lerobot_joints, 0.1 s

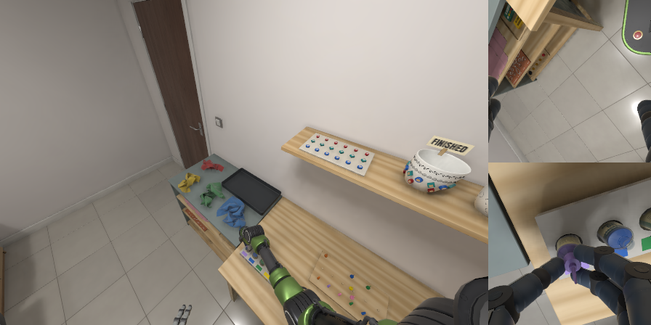R joints -21 10 66 11 -42 161, 522 -37 862, -7 -5 -100, -82 -56 8, 5, tips 0 -12 145, 12 12 147, -12 8 146. L joints -6 -56 137 0 -92 1, 166 212 1011, 48 -5 -88, -87 8 -48, 126, tips 0 75 145, 12 -74 147, -12 -74 147. Torso joints 829. Base. Camera 116 -3 1845, 76 -3 -65, -4 -100 0
{"right_j1.pos": -21.1, "right_j2.pos": 10.4, "right_j3.pos": 65.9, "right_j4.pos": 11.2, "right_j5.pos": -42.3, "right_j6.pos": 161.0, "right_grip.pos": 4, "right_thumb_x.pos": 0.0, "right_thumb_y.pos": -12.2, "right_thumb_z.pos": 144.9, "right_index_x.pos": 11.5, "right_index_y.pos": 12.3, "right_index_z.pos": 146.7, "right_middle_x.pos": -11.5, "right_middle_y.pos": 7.6, "right_middle_z.pos": 145.9, "left_j1.pos": -6.0, "left_j2.pos": -56.3, "left_j3.pos": 137.3, "left_j4.pos": 0.3, "left_j5.pos": -92.3, "left_j6.pos": 0.8, "left_grip.pos": 100, "left_thumb_x.pos": 0.0, "left_thumb_y.pos": 75.2, "left_thumb_z.pos": 145.4, "left_index_x.pos": 11.5, "left_index_y.pos": -74.1, "left_index_z.pos": 146.5, "left_middle_x.pos": -11.5, "left_middle_y.pos": -74.1, "left_middle_z.pos": 146.5, "t1.pos": 829.2, "forward.pos": 0.0, "left.pos": 0.0, "turn_left.pos": 0.0}

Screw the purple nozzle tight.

{"right_j1.pos": -20.6, "right_j2.pos": 10.4, "right_j3.pos": 66.1, "right_j4.pos": 15.2, "right_j5.pos": -43.7, "right_j6.pos": 153.9, "right_grip.pos": 7, "right_thumb_x.pos": 0.0, "right_thumb_y.pos": -14.7, "right_thumb_z.pos": 144.9, "right_index_x.pos": 11.5, "right_index_y.pos": 14.8, "right_index_z.pos": 146.8, "right_middle_x.pos": -11.5, "right_middle_y.pos": 10.1, "right_middle_z.pos": 146.0, "left_j1.pos": -6.0, "left_j2.pos": -56.3, "left_j3.pos": 137.4, "left_j4.pos": 0.3, "left_j5.pos": -92.2, "left_j6.pos": 0.8, "left_grip.pos": 100, "left_thumb_x.pos": 0.0, "left_thumb_y.pos": 75.2, "left_thumb_z.pos": 145.4, "left_index_x.pos": 11.5, "left_index_y.pos": -74.1, "left_index_z.pos": 146.5, "left_middle_x.pos": -11.5, "left_middle_y.pos": -74.1, "left_middle_z.pos": 146.5, "t1.pos": 829.2, "forward.pos": 0.1, "left.pos": 0.0, "turn_left.pos": 0.0}
